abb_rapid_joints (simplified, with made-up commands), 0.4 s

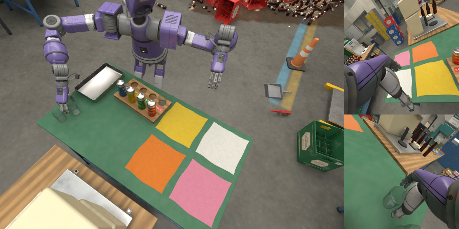R joints 120 71 -111 104 -116 42 -140, 538 -333 80, -1 0 -100, 100 9 -1, 75, tips 15 2 124, 24 91 126, 7 92 125, -10 40 66. L joints 17 77 57 112 86 -104 12, 358 459 339, 0 0 -100, -100 0 0, 96, tips 15 12 123, 21 -106 124, 4 -106 125, -13 -107 122. Torso joints 443. Base. Camera 1061 329 1035, -53 -4 -85, -18 98 6
T_ROB_R: MoveAbsJ [119.7,71.4,-111.4,103.5,-115.9,42.4,-139.9], v10, fine, tool0;
T_ROB_R: g_MoveTo 74.9;
T_ROB_R: Set_thumb [14.8,1.6,124.5];
T_ROB_R: Set_index [23.6,91.3,125.5];
T_ROB_R: Set_middle [6.7,91.7,125.2];
T_ROB_R: Set_ring [-9.7,40.4,65.9];
T_ROB_L: MoveAbsJ [16.5,77.2,57.4,112.3,85.9,-103.9,11.7], v10, fine, tool0;
T_ROB_L: g_MoveTo 96.0;
T_ROB_L: Set_thumb [15.0,12.0,123.1];
T_ROB_L: Set_index [21.1,-105.7,124.2];
T_ROB_L: Set_middle [4.0,-106.2,125.3];
T_ROB_L: Set_ring [-12.6,-106.9,121.5];
Set_torso [443.1];
Set_base [0.0,0.0,0.0];

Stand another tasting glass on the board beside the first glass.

T_ROB_R: MoveAbsJ [119.2,70.7,-113.1,102.9,-118.0,40.3,-138.0], v40, fine, tool0;
T_ROB_R: g_MoveTo 74.7;
T_ROB_R: Set_thumb [14.8,1.1,124.5];
T_ROB_R: Set_index [23.6,91.5,125.5];
T_ROB_R: Set_middle [6.6,91.9,125.3];
T_ROB_R: Set_ring [-9.8,40.7,65.3];
T_ROB_L: MoveAbsJ [16.7,77.4,57.6,112.1,86.1,-104.1,11.8], v10, fine, tool0;
Set_torso [441.4];
Set_base [0.2,-0.2,0.0];
